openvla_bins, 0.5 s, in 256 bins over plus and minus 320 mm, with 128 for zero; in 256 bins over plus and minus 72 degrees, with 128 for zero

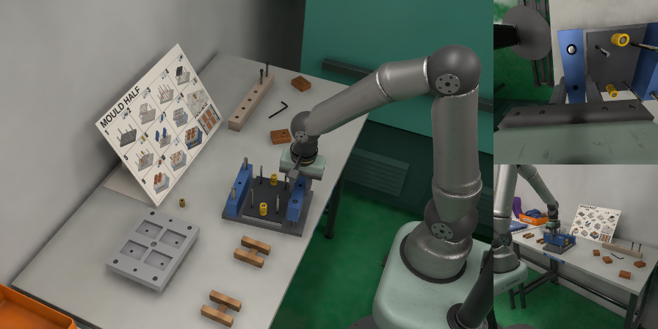R 143 66 1369, 0 69 72, -96 -20 20, 30. Base. Camera 1991, 0 -70 -72

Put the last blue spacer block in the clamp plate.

128 140 140 128 128 128 45 128 128 128
